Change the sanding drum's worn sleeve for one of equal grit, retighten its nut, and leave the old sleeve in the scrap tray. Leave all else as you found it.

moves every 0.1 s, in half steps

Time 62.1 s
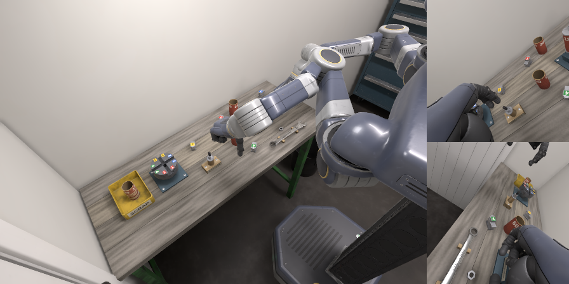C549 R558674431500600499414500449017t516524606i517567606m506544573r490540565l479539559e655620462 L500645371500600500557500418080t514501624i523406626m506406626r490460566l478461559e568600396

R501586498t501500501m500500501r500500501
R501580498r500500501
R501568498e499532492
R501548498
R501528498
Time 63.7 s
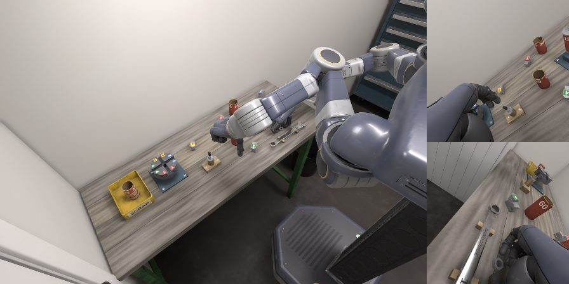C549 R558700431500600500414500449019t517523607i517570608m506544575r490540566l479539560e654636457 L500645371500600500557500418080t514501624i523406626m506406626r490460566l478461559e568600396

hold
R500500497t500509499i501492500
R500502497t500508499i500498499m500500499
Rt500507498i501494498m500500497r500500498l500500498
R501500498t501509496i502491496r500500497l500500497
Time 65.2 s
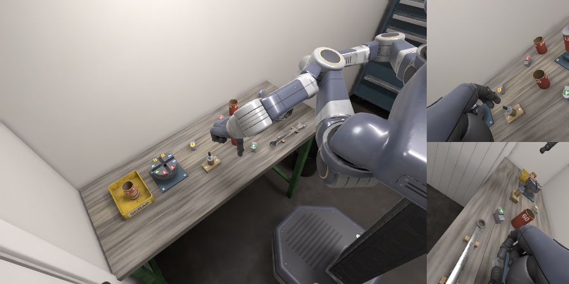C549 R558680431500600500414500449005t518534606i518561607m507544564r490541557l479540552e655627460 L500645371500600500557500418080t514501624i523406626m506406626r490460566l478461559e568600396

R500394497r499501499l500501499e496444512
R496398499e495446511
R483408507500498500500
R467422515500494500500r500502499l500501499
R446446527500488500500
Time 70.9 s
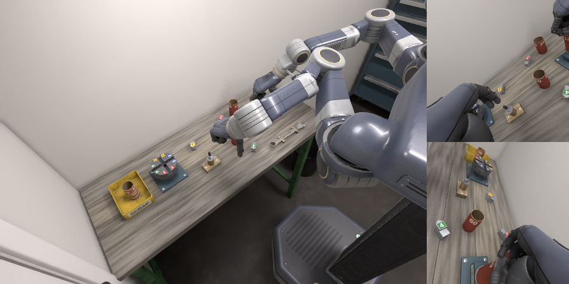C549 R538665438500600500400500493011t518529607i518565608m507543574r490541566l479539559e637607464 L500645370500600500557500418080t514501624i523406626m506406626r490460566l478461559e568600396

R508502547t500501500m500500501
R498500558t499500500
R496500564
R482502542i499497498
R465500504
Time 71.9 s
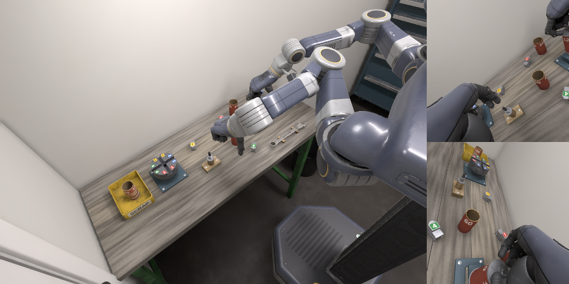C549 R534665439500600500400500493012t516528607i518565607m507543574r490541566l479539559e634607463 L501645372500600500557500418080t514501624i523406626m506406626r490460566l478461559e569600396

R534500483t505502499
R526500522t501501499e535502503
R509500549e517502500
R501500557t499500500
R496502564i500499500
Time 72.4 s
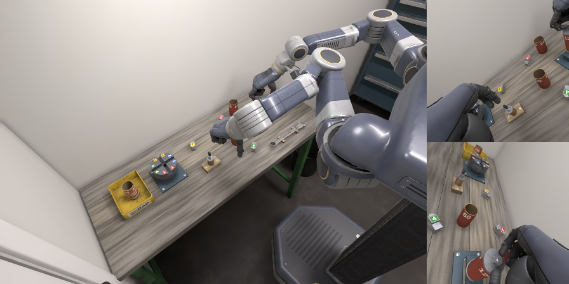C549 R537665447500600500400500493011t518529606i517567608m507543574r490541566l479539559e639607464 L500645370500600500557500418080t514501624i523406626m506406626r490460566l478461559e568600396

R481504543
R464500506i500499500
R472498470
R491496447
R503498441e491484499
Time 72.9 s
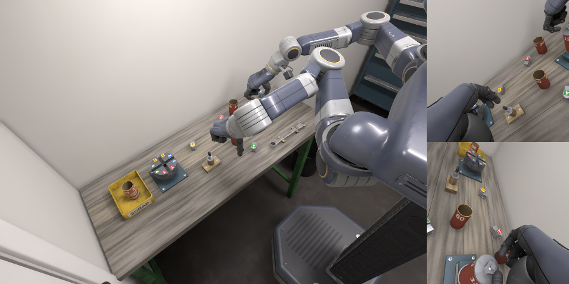C549 R532666445500600501400501494011t511529606i517565608m507543574r490541566l479539559e634608463 L500645371500600500557500418080t514501624i523406626m506406626r490460566l478461559e569600396

R508498437e493486500
R523500445e507492500
R532498476t508502499e532498503
R525500520t502500500e533506502
R509500549e519508501
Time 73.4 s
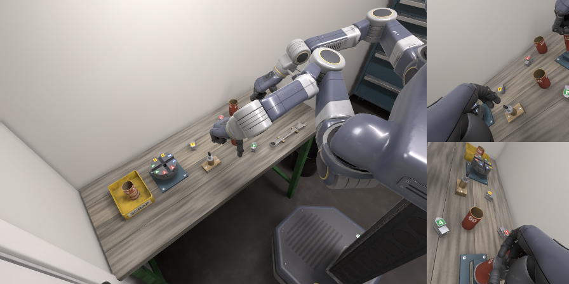C549 R538666439500600500400500493011t519529606i517565608m507543574r490541566l479539559e639606464 L500645370500600500557500418080t514501624i523406626m506406626r490460566l478461559e568600396

R499500559t499500500e509512501
R496500564t499500500e504510501
R482502539
R463500503
R472498470
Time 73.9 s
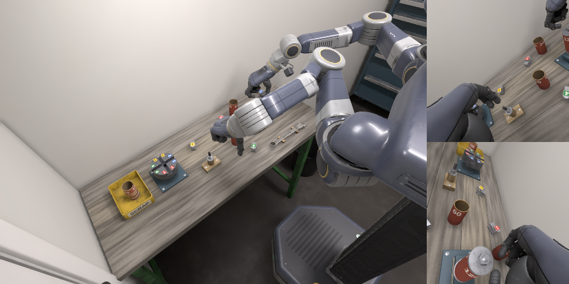C549 R532666449500600499400500493011t518529607i517565608m507543574r490541566l479539559e636609463 L501645372500600500557500418080t514501624i523406626m506406626r490460566l478461559e569600396

R492498450
R502498442
R507498436e493488500
R523500445e507488500
R534500480t506502498e530494502
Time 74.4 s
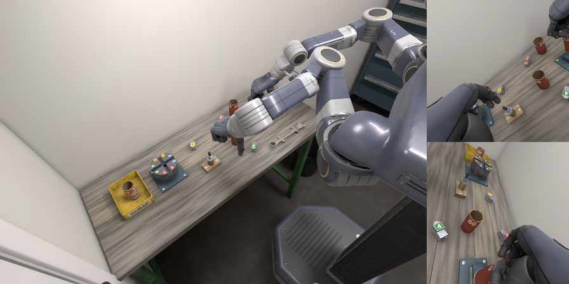C549 R536666438500600500400500493011t517528607i517565608m507543574r490541566l479539559e635606463 L501645371500600500557500418080t514501624i523406626m506406626r490460566l478461559e569600396

R526500522t501501499e535506503
R507500542e514508501
R489500532
R482500519
R488500506
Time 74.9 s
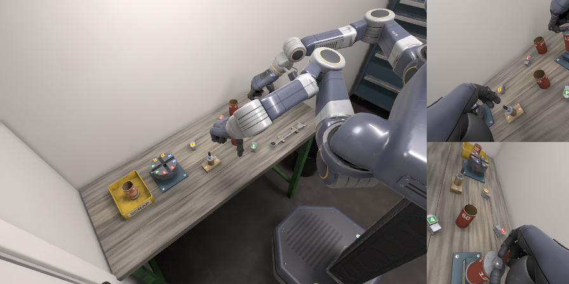C549 R535666444500600500400500493011t518529606i517566608m507543574r490541566l479539559e637607463 L500645371500600500557500418080t514501624i523406626m506406626r490460566l478461559e568600396

hold
hold
hold
R490500497
R479500495
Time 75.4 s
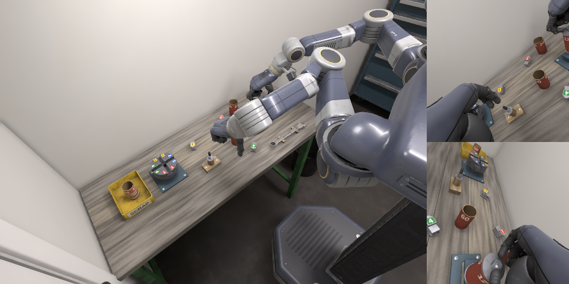C549 R534666444501600500400501493012t518528606i517565608m507543574r490541566l479539559e636607463 L501645371500600500557500418080t514501624i523406626m506406626r490460566l478461559e569600396

R484500474
R496500455t499502500
R515500462
R537500490t500501500e535494503
R531498522e535498503
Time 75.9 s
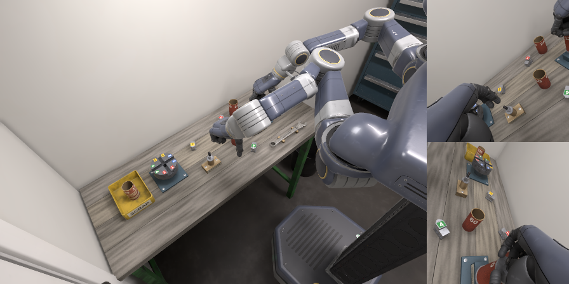C549 R538666439500600500400500493011t517529607i517565608m507543574r490541566l479539559e637606463 L500645371500600500557500418080t514501624i523406626m506406626r490460566l478461559e568600396

R512498545e517506500
R499500553e507512500
R493502564e504514501
R480504548e486510499
R465500507e462504497
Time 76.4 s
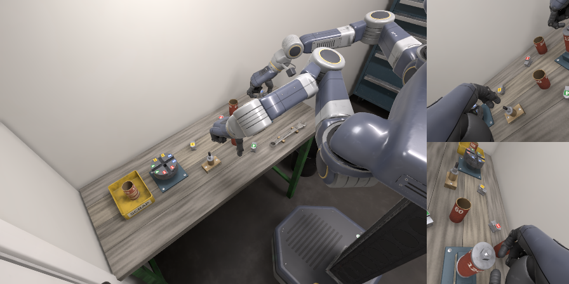C549 R534667450500600500400500493010t517529607i517565608m507543574r490541566l479539559e638608463 L500645372500600500557500418080t514501624i523406626m506406626r490460566l478461559e568600396

R474496471e467498498
R491496447e484488498
R502498440
R507498436t504500500
R521500446t508501499
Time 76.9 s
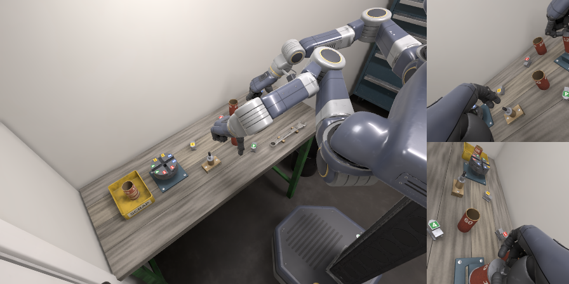C549 R534666440500600500400500493013t513527608i517565608m507543574r490541566l479539559e634606463 L501645372500600500557500418080t514501624i523406626m506406626r490460566l478461559e569600396

R533500482t506502498
R526500522t501501499
R510500547e519508501
R499500556e507508500
R496500564t499500501e504510501
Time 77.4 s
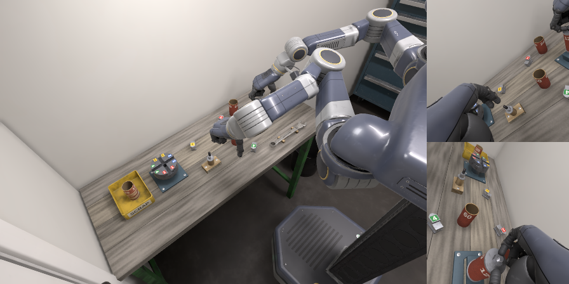C549 R537666446500600500400500493011t518529606i517567608m507543574r490541566l479539559e639607464 L500645370500600500557500418080t514501624i523406626m506406626r490460566l478461559e568600396

R481502543e486510499
R464500506e462504497
R474498471
R492496450
R502496440
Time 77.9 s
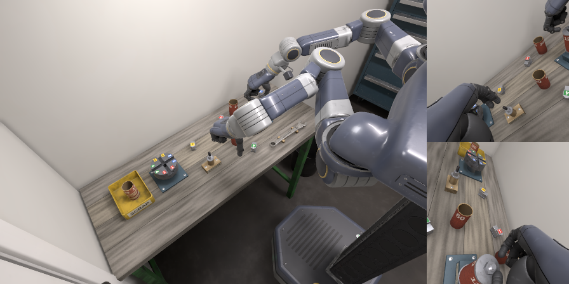C549 R532666445500600501400500494011t511529607i517565608m507543574r490541566l479539559e634607463 L500645371500600500557500418080t514501624i523406626m506406626r490460566l478461559e569600396

R507498436t504500500
R525500444t511500500e512486501
R541500460t516500500
R527498510t508501498
R505498541t501500499
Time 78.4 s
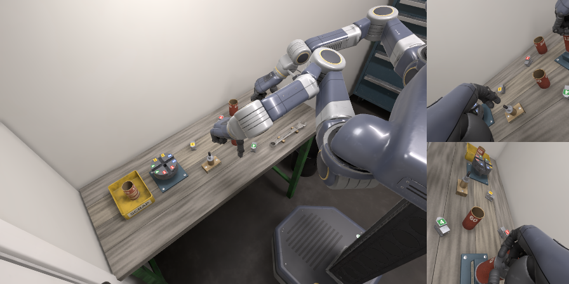C549 R538666440500600500400500493011t520529606i517565608m507543574r490541566l479539559e638605463 L501645370500600501557500418080t514501624i523406626m506406626r490460566l478461559e568600396

R487502535t498500500
R482502519
R487500515
hold
hold
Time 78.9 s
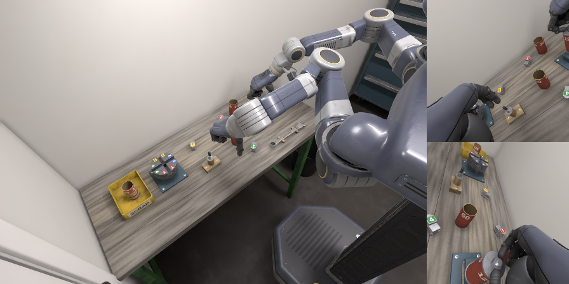C549 R535667444500600500400500493011t517529606i518565608m507543574r490541566l479539559e637606463 L500645372500600500557500418080t514501624i523406626m506406626r490460566l478461559e569600396

hold
hold
hold
R498500499500486500500
R498502499500472500500
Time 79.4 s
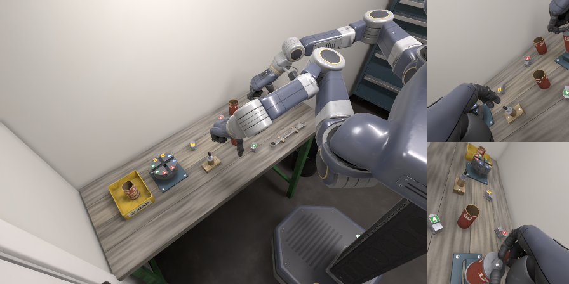C549 R535666444500600500401500486011t517529606i518565608m507543574r490541566l479539559e637607463 L500645371500600500557500418080t514501624i523406626m506406626r490460566l478461559e568600396

R500502497500466500500e496528499
R499500494500468503500
R501500496500480503500
hold
hold
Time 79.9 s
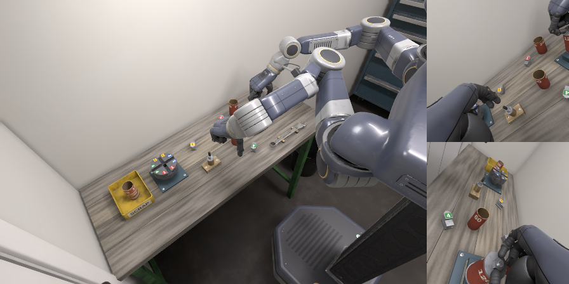C549 R535667444499600500405499468011t517529606i518565608m507543574r490541566l479539559e636613463 L500645371500600500557500418080t514501624i523406626m506406626r490460566l478461559e568600396

R500498497
Rt500504500i500496500
R500500497501500498500t500505500i501495500
hold
R501498498t500498500i501495500
Rt500501499i500497499
R500498497t501510494i501490494m500500497r500500498l500500498
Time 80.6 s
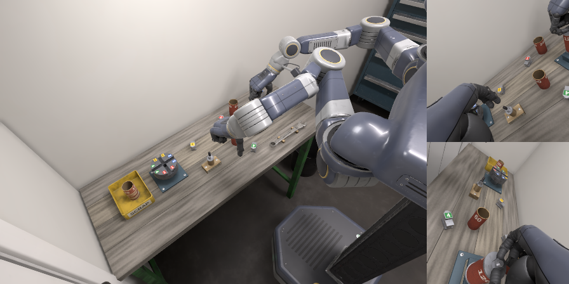C549 R535667444500600500405500468007t517530607i518560608m507543574r490541566l479539559e636612463 L500645371500600500557500418080t514501624i523406626m506406626r490460566l478461559e569600396

Rt502519490i503484489r500500497l501500497
Rt503520489i504482488m500500497
Rt502521488i504480487m500500497r500500497l501501497
Rt502521488m500500497r500500497
R500500497500504500500m500500497l500500498
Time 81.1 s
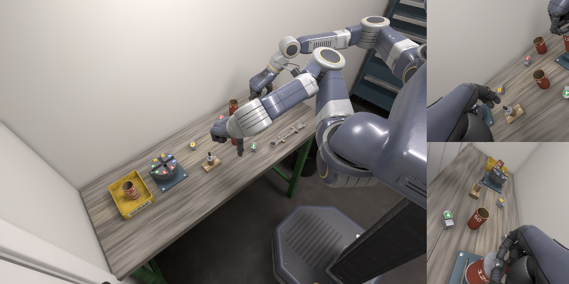C549 R535667444500600500405500468005t518532607i519560608m507544570r490541561l479540555e636612463 L500645371500600500557500418080t514501624i523406626m506406626r490460566l478461559e568600396

R502502497500522500500m500500497r500500497l500500498e502478501
R502502497500542500500
R501502498498556499500m500500497r500501497l500501498
R502502497498566499500e493488500
R502502497501570498500m500500497l500501498e484528498 Le498500499
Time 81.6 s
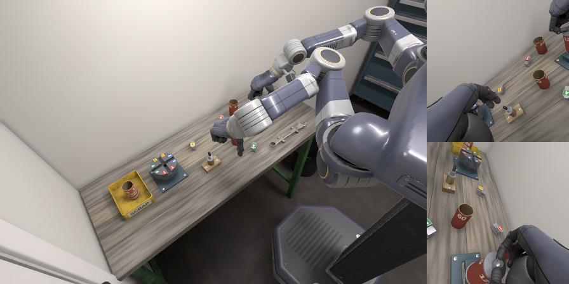C549 R535667444500600500400500508004t517533607i519560608m507544565r490541558l479541552e636605463 L500645371500600500557500418080t514501624i523406626m506406626r490460566l478461559e568600396

R502502497501578498500m500501498r499501499e468536497 Le500502500
R502502497500586500500
R502502497500594500500
R502502497501600498500t504521487m500501499r500501499l500501500e408498478
R502502497501588498500
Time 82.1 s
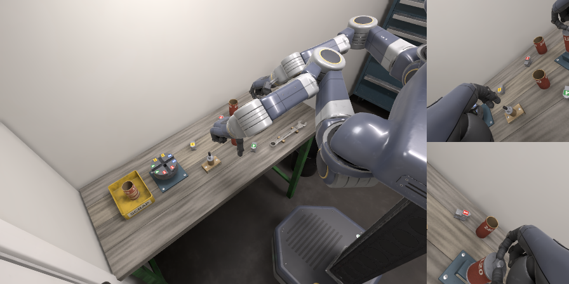C549 R535667444500600499431500573005t515533607i519560608m507545563r490542557l478541551e621610461 L500645371500600500557500418080t514501624i523406626m506406626r490460566l478461559e569600396

R502502497501568498500
R502502497500542500500
hold
hold
R504504498500514497500
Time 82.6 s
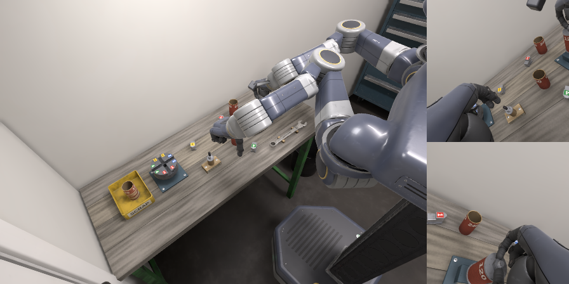C549 R535667443499600500467499594005t513533607i519560609m507545562r490543556l478542551e612611457 L500645371500600500557500418080t514501624i523406626m506406626r490460566l478461559e568600396

R504504498500528497500t509521487i504479485e472500487
R504504498498532499500
R506502499498530499500
R508502499500520497500
hold
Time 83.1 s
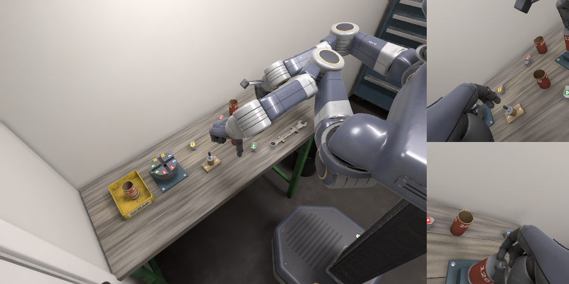C549 R534667443499600500488500599006t512532607i518561609m507545562r490543556l478542551e606611454 L500645371500600500557500418080t514501624i523406626m506406626r490460566l478461559e568600396

hold
Rt508517491i504483490
Rt502506497i501494497
Rt498500500i500501500
R511500498t498498500i500502500
R510490497t498496500i500504500
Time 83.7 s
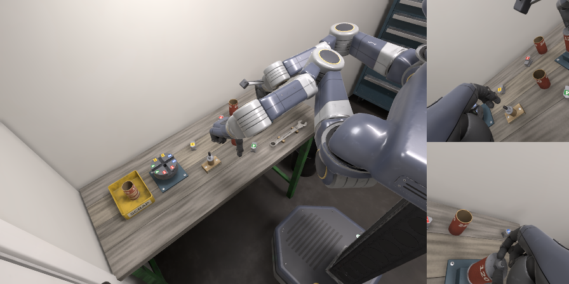C549 R535666443500600500490500599009t513531607i518563609m507545562r490543556l478542551e606611454 L500645371500600500557500418080t514501624i523406626m506406626r490460566l478461559e568600396

R506474499t499495500i500504500
R503456500t501490500i499512499m500499505r500499502l501498502
R504446501t501485504i497518504m500498507r500498506l500499503e503472502
R514444508500494500500t500484512i497522515m500499508r500499504l501498506e522468511
R527446517500488500500t501484515i498514514m500500506r500499503l500499503e537470517
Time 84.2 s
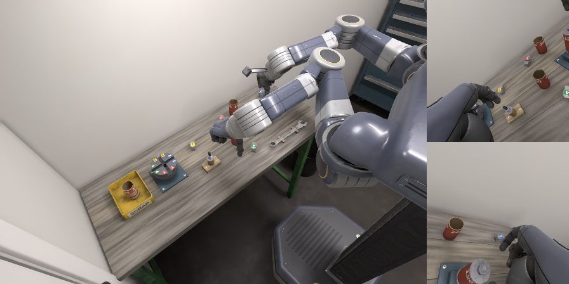C549 R537654445500600500487500599038t513512616i515587620m507544570r490541561l478540555e608606455 L500645371500600500557500418080t514501624i523406626m506406626r490460566l478461559e569600396

R543460529500482500500i500506508m500500505r500500502l501498503e563478526
R556470538500478500500t502495504i501501502l501499503e584488531
R567474544500474500500t501499501r500500502e604492531
R574472548500470500500r500500502e618490524
R577474551500468500500r500500502e625500514
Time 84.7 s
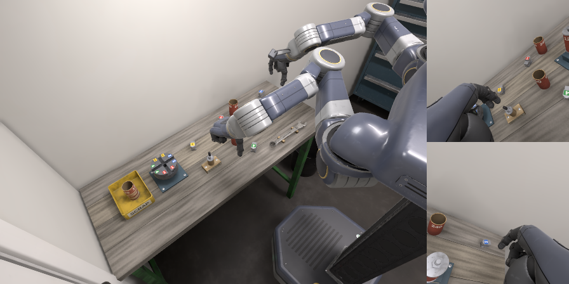C549 R552646455500600500466500594047t515505623i515590624m507543574r490541564l479539559e633601463 L500645371500600500557500418080t514501624i523406626m506406626r490460566l478461559e568600396

R576474552500470500500r500500502l500500501e624506503
R569474548500472500500e609506492
R559478538500476500500
R543484526500482500500
R527490517500488500500
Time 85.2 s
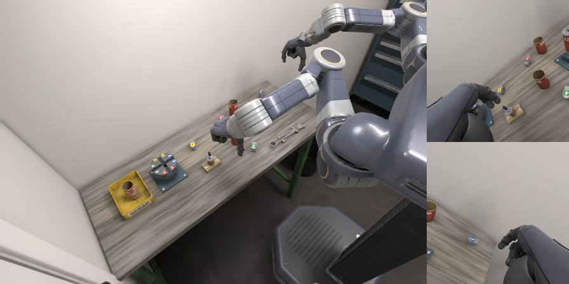C549 R570640468500600500443500582047t515504623i515590624m507543574r490541565l479539560e661603461 L501645371500600500557500418080t514501624i523406626m506406626r490460566l478461559e568600396

R513494509
hold
hold
hold
hold
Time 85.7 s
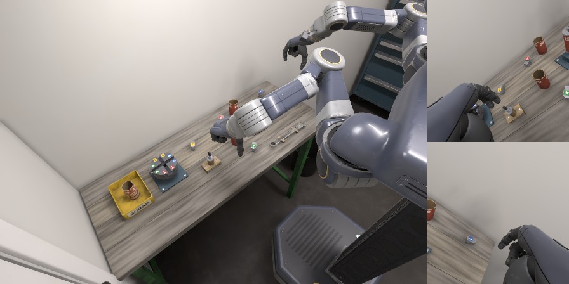C549 R571640469500600500442500582047t515504623i515590624m507543574r490541565l479539560e663604461 L500645371500600500557500418080t514501624i523406626m506406626r490460566l478461559e568600396

hold
hold
hold
hold
hold
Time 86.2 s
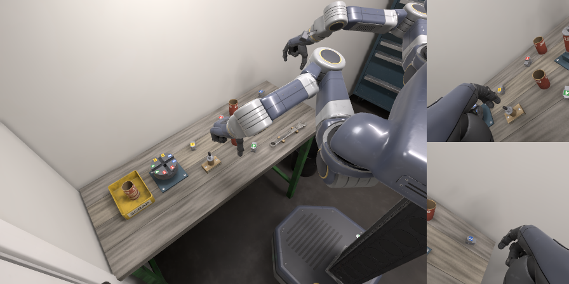C549 R571640469500600500442500582047t515504623i515590624m507543574r490541565l479539560e663604461 L500645371500600500557500418080t514501624i523406626m506406626r490460566l478461559e568600396

done
